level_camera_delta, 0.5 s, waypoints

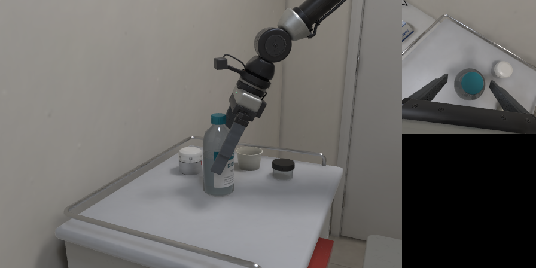R 32 306 829, -42 91 0, 1 0 100, 128. Camera 1307, 0 29 96, 100 1 0

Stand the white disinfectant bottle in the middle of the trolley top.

R561422499500500500500
